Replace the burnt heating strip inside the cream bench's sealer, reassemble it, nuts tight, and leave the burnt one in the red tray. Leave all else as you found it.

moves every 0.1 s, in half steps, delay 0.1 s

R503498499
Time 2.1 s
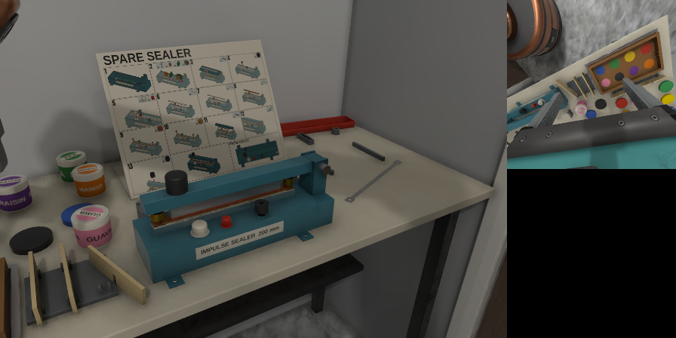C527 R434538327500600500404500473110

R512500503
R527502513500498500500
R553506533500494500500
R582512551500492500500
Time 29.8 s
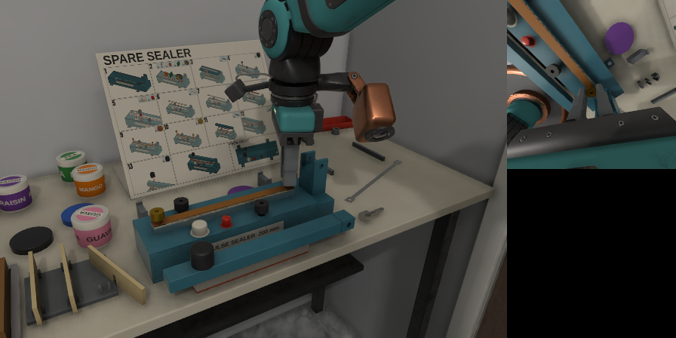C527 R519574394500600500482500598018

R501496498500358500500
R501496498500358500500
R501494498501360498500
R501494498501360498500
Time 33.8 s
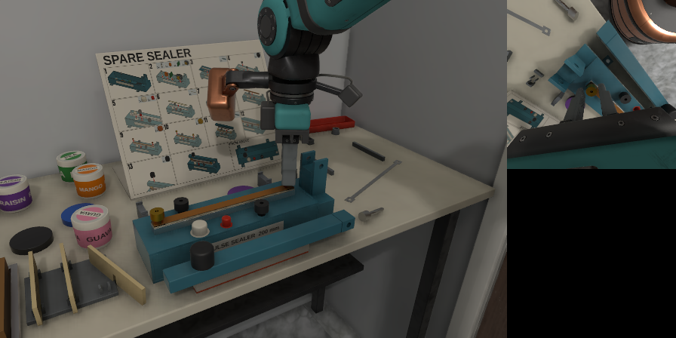C527 R519573394500600500486500401026

R501498498500642500500
R500500500502640501500
R501500498502640501500
R501498498502640501500
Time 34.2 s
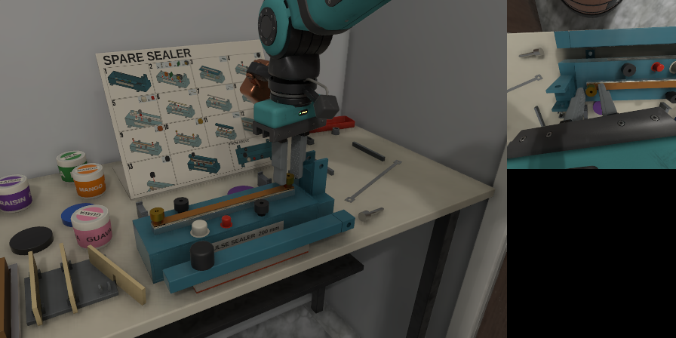C527 R519574394500600500417500444026

R501498498500642500500
R501498498501642498500
R501500498498642499500
R501498498500640500500
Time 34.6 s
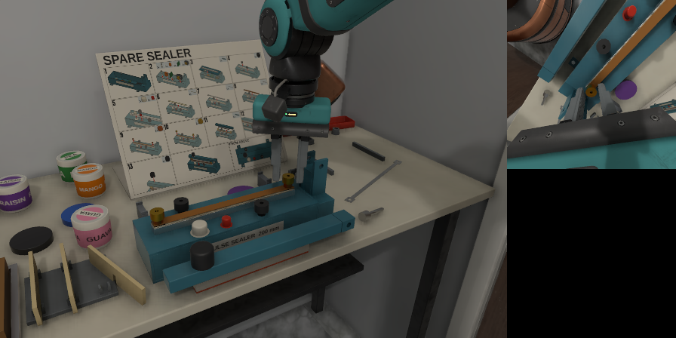C527 R519574394500600500403499524026

R501498498500640500500
R501498498500640500500
R501500498498640499500
R500500500498642499500
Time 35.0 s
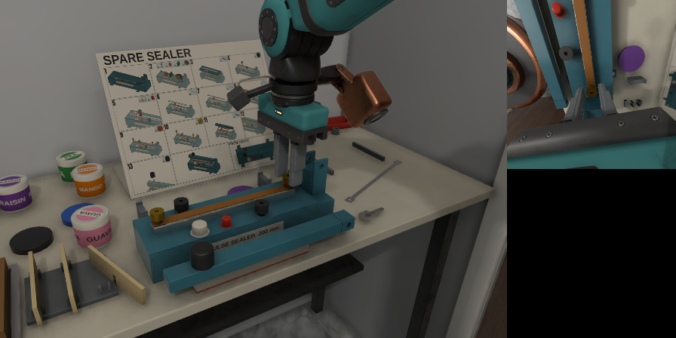C527 R519574394499600501452499588026

R500498500498642499500
R500498500500642500500
R501498498500636500500
R501498498500610500500
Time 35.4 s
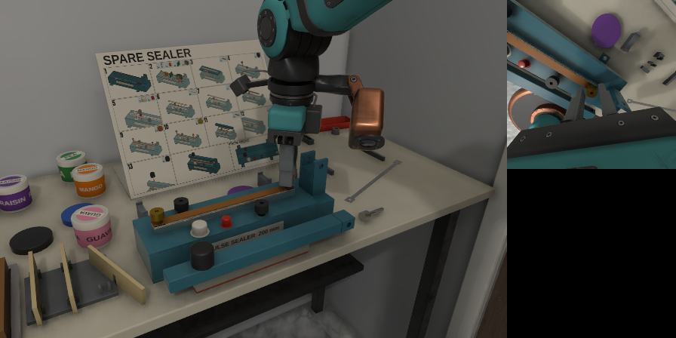C527 R519574394500600500534500594026

R501498498500576500474
R501498498500526500500
R501498498499482502500
R501498498499430502500
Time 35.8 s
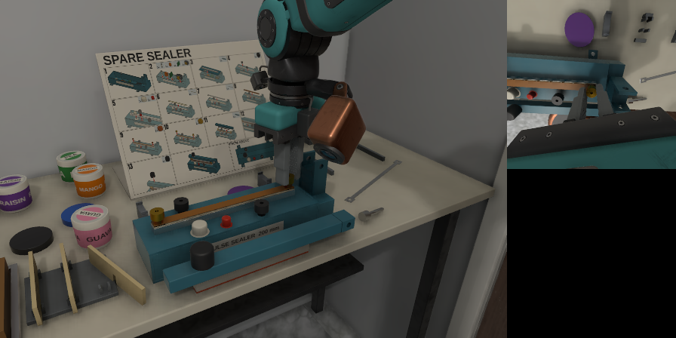C527 R519574394500600500568500573018

R501498498500392500500
R501498498500368500500
R501496498500360500500
R501496498500358500500
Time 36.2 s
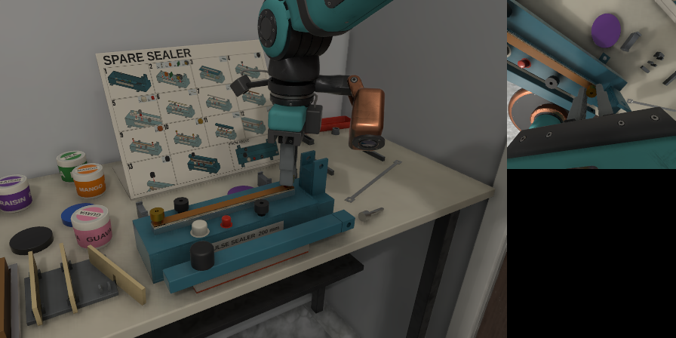C527 R519574394500600500514500599018

R501496498500358500500
R501496498500360500500
R501496498500360500500
R501496498500360500500
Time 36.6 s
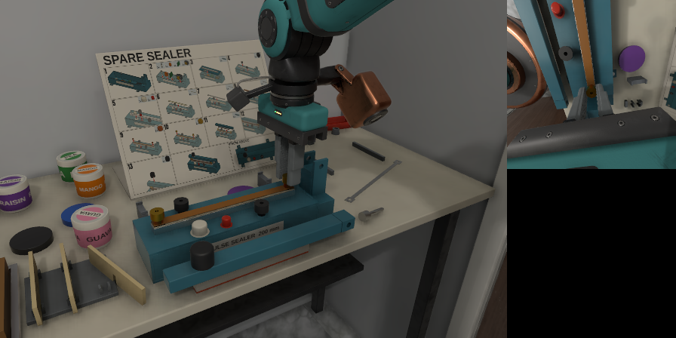C527 R519574394500600500436500576018

R500496500500358500500
R500496500500358500500
R500494500500358500500
R500494500500360500500
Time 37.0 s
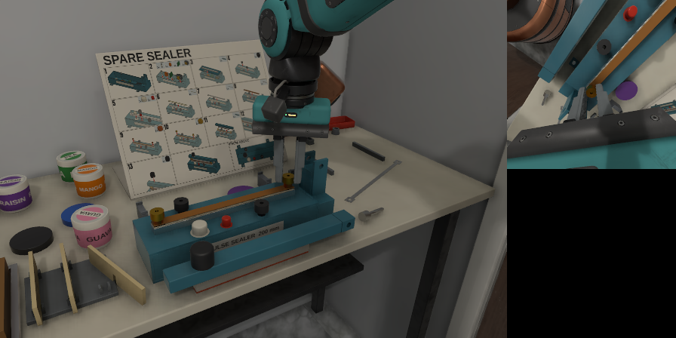C527 R519574394500600500400500503018

R500494500500360500500
R500494500502360501500
R500494500502358501500
R500494500502358501500
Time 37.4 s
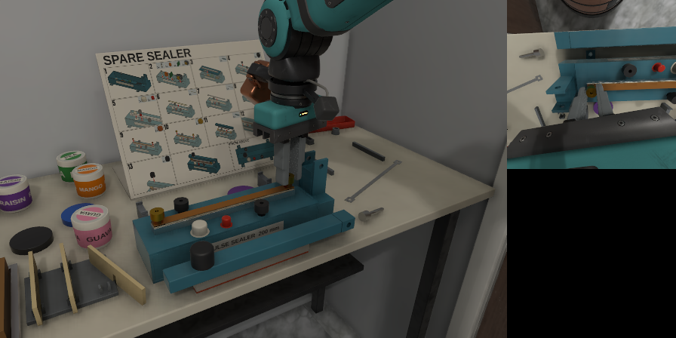C527 R519574394500600500430500428018

R498494499500358500500
R498494499500360500500
R498492499500360500500
R498492499499360502500
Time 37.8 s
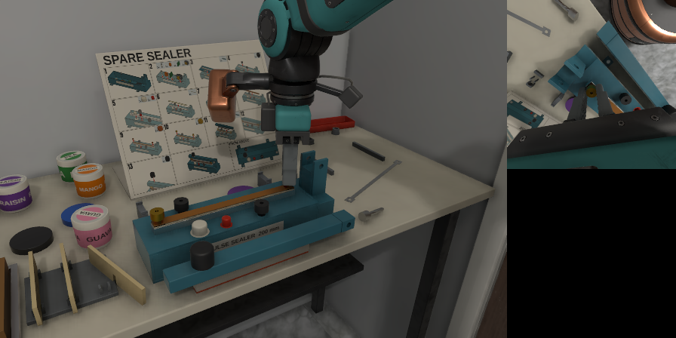C527 R519574394501600500507500400018

R498492499499358502500
R499492497499358502500
R499492497499358502500
R499492497500360500500
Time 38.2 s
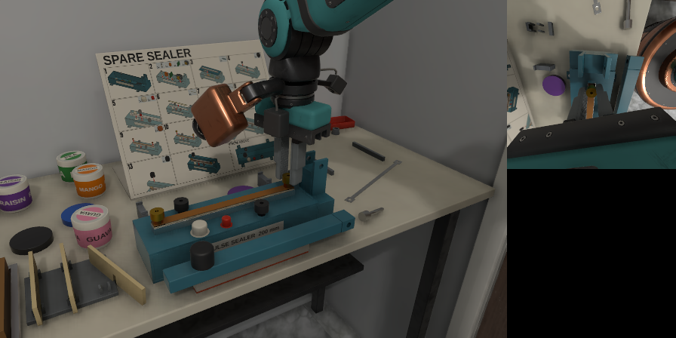C527 R519574394500600501579500438018

R499492497500364500500
R499492497498388499500
R499492497498420499500
R499492497498456499500
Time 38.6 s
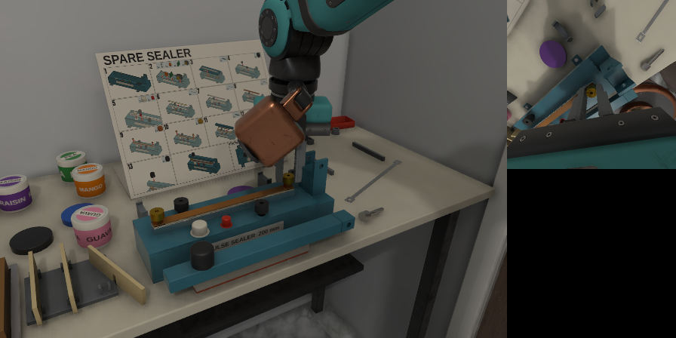C527 R519574394500600500600500509018

hold
hold
hold
hold
R499492497500518500510
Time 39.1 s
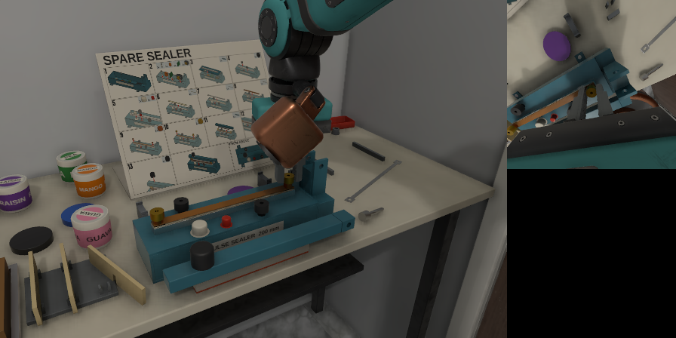C527 R519574394500600500597500522018

R499492497500540500508
R499492497500578500500
R501496498500610500500
R503498499500632500500
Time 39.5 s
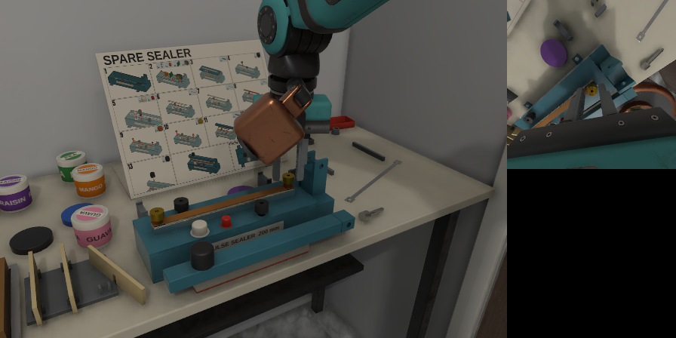C527 R519573394500600500600500495026

R503498499500640500500
R501500498500642500500
R501500498502642501500
R501500498502642501500
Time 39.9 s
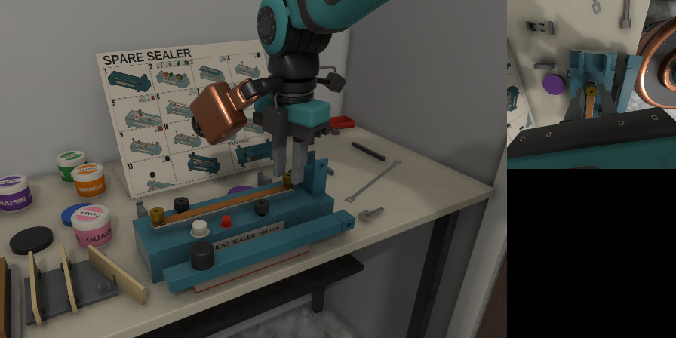C527 R519573394500600500564499423026

R501498498502640501500
R501498498502640501500
R500498500502640501500
R501498498502642501500
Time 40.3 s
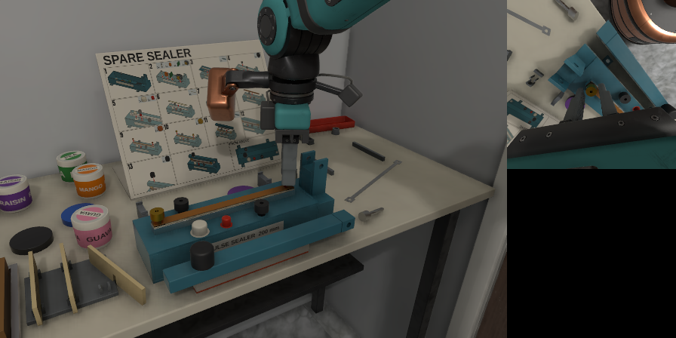C527 R519573394500600500486500401026

R501498498500642500500
R501498498500642500500
R501498498500640500500
R501498498500640500500
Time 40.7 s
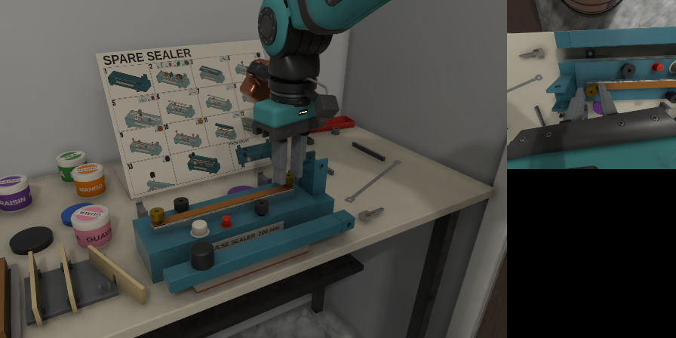C527 R519573394500600500417500444026

R501498498500640500500
R501498498500640500500
R500500500501640498500
R501500498501642498500
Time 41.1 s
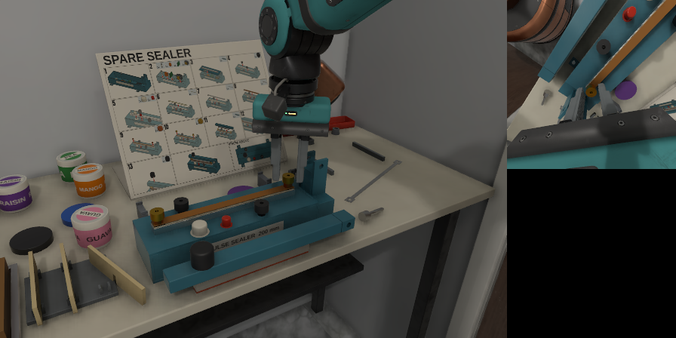C527 R519573394499600500403499523026

R501500498501642498500
R501498498500642500500
R501498498500640500500
R501498498500640500500
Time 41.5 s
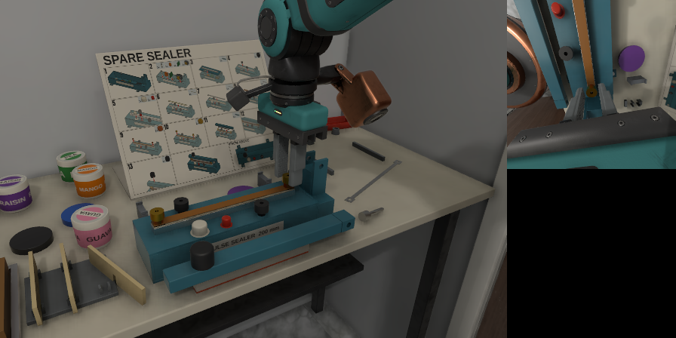C527 R519574394500600500453500588026

R501498498500640500500
R501498498500642500500
R502498501499636502500
R502500501499612502500
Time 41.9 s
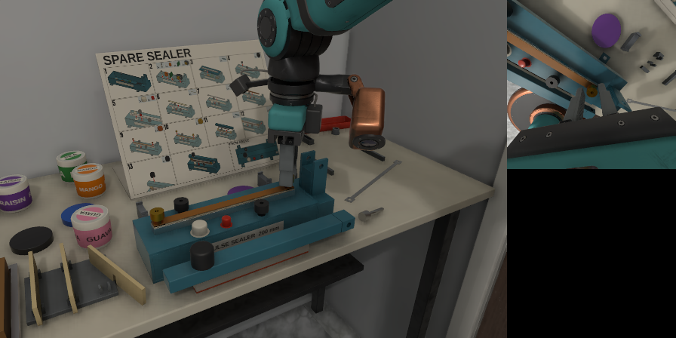C527 R519574394500600501533499594026

R500498500499578502474
R501498498500528500500
R501498498500480500500
R501496498500428500500
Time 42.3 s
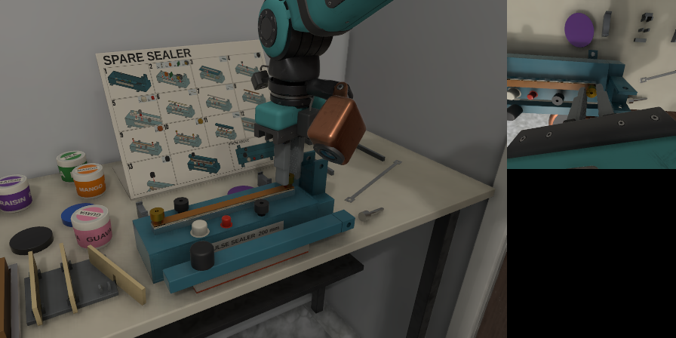C527 R519574394500600500569500573018

R501496498500390500500
R501496498500368500500
R501496498500362500500
R501496498500360500500
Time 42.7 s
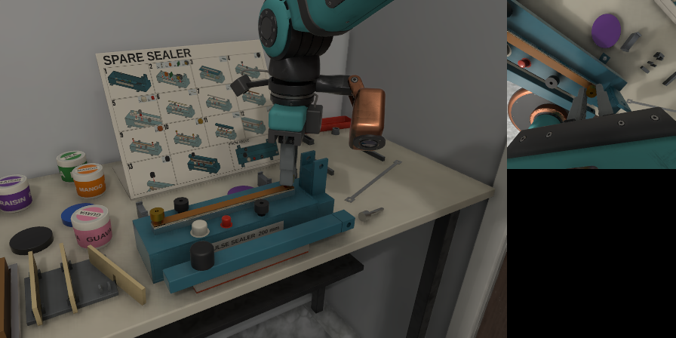C527 R519574394500600500513500599018

R501496498500360500500
R501496498500358500500
R501496498501358498500
R501494498501358498500
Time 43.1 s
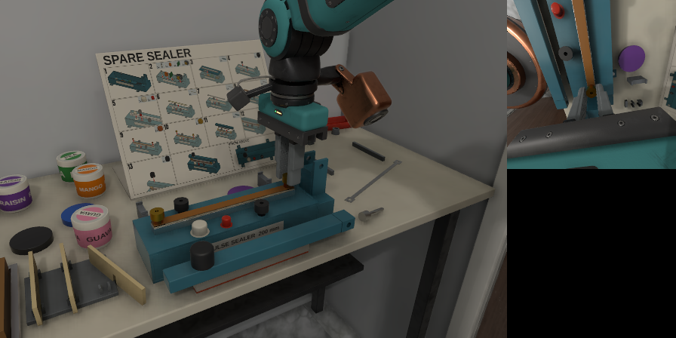C527 R519574394499600500435500576018

R500494500500360500500
R500496500500360500500
R500498500500360500500
R500498500502358501500
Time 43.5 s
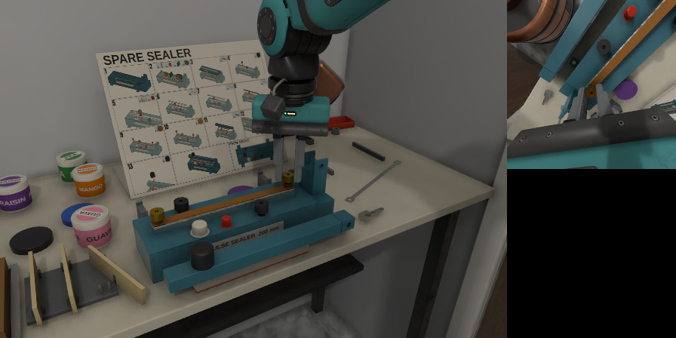C527 R519573394500600499400500503018

R500496500501358503500
R500496500501358503500
R500496500499360502500
R500496500500360500500
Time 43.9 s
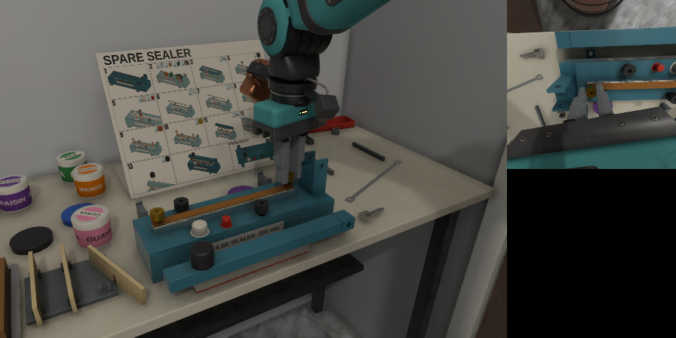C527 R519573394500600500431500428018

R501496498500360500500
R501496498499360502500
R501496498499358502500
R500496500499358502500
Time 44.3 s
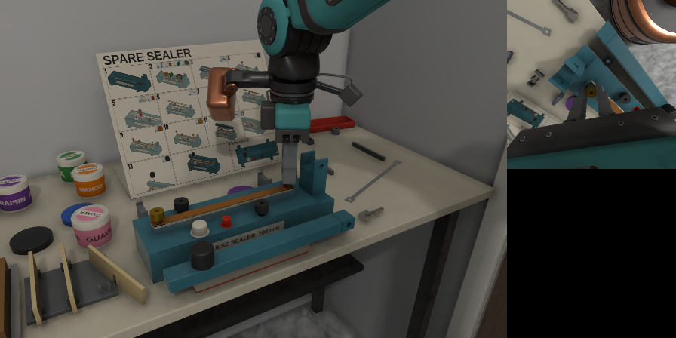C527 R519573394500600500507500400018

R500498500500358500500
R500498500500360500500
R499498497500360500500
R499496497498360499500
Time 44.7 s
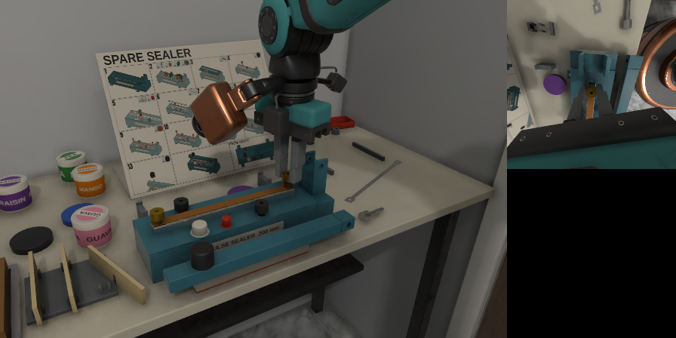C527 R519573394500600501579501438018

R501496498498364499500
R501496498498388499500
R501496498500420500500
R501498498500456500500
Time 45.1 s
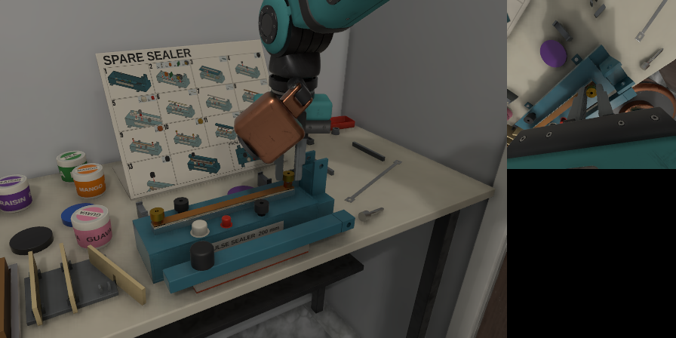C527 R519573394500600500600500509018

hold
R501498498
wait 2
R501492498
R500488500500504500500
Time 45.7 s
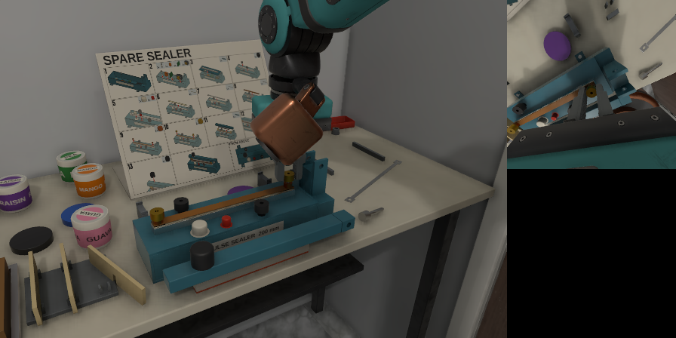C527 R519573394500600500598500522018

R496484503500522500500
R493486505500546500500
R492490507500576500500
R495496506500598500500
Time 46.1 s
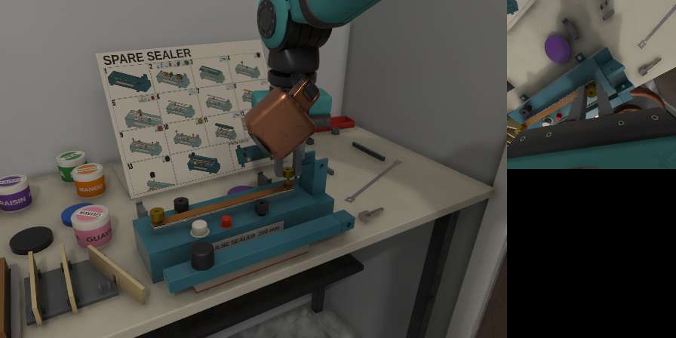C527 R519571394500600500599500511018

R496498505502612501500
R496500505502616501500
R496500505502616501500
R495500506500616500500
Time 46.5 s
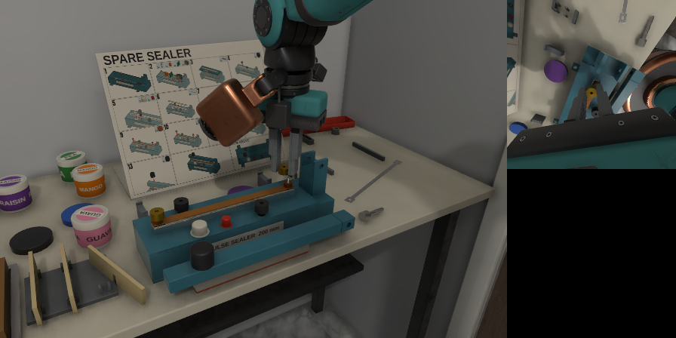C527 R517571396500600500588500452018

R495500506500618500500
R492502507500618500500
R492502507502618501500
R492502507502616501500
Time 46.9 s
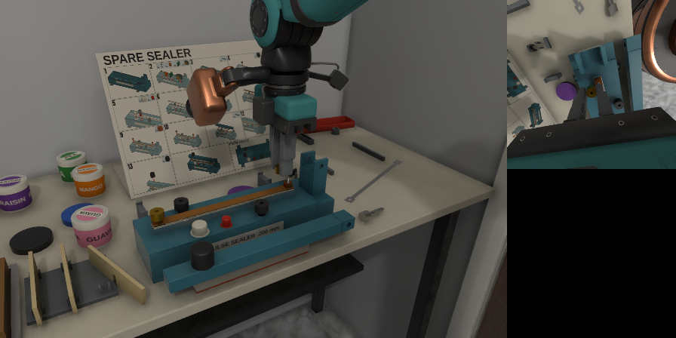C527 R516571397500600499536499407018

R495502506502618501500
R496502505502618501500
R496502505500618500500
R496502505500614500500
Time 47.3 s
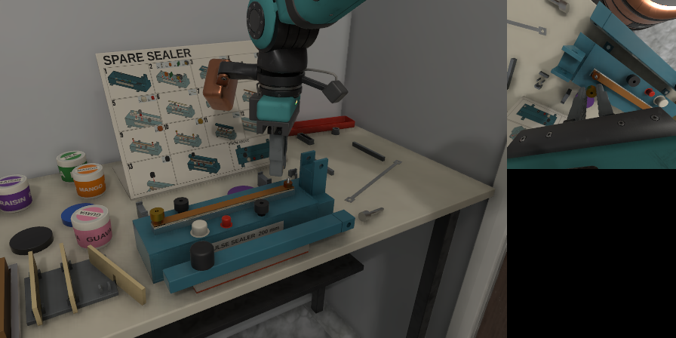C527 R515572398500600500468500405018

R495508506500600500500
R494516508501582498500
R495530506501552498500
R496538503
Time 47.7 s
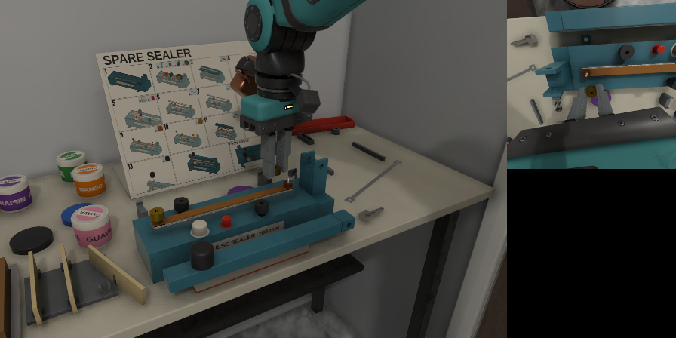C527 R514574399500600500419500441018

R500534500
R501520498
hold
R501500498500500500510
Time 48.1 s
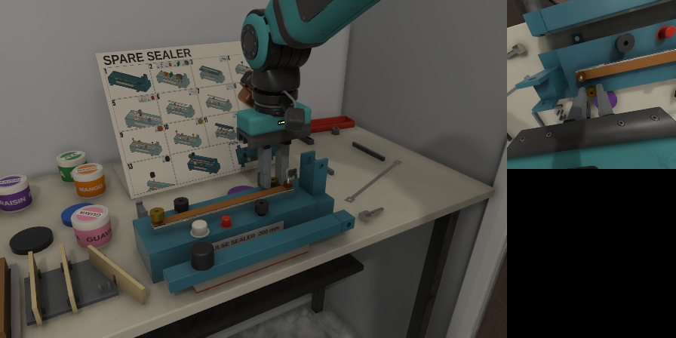C527 R513580400500600500413500451018

R501498498500500500508
hold
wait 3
R503488499
R503476499
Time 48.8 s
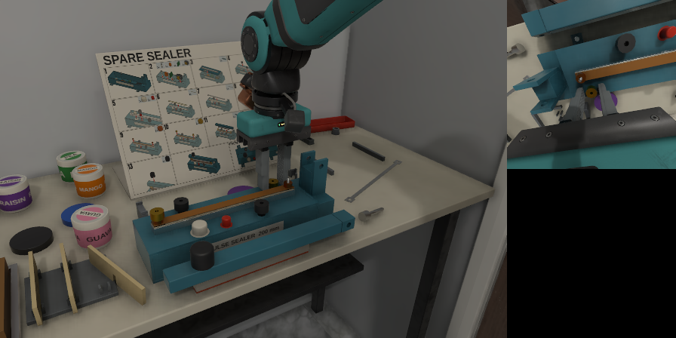C527 R513580400500600500413500451026

R503456499
R497444496502504501500
R486444489502524501500
R470456474500548500500
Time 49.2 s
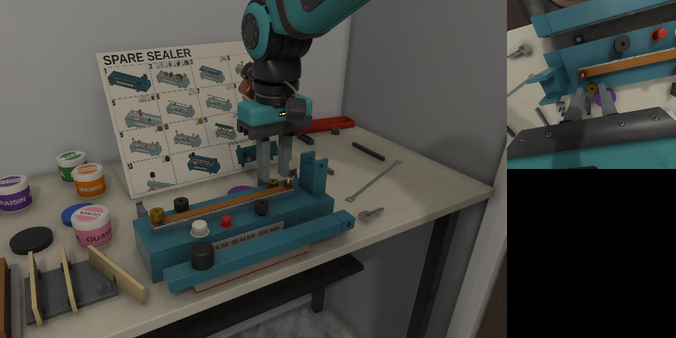C527 R513574400500600500413500451026

R454474462499580502500
R442486454499600502500
R436492449500614500500
R433496445500618500500
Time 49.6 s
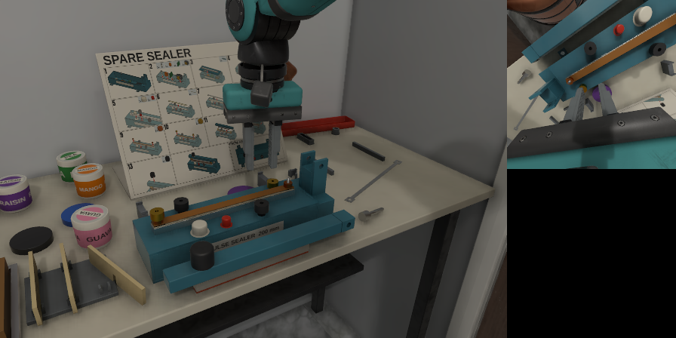C527 R507569395500600500401500488026

R433496445500618500500
R433496445500618500500
R433494445499618502500
R433496445499620502500
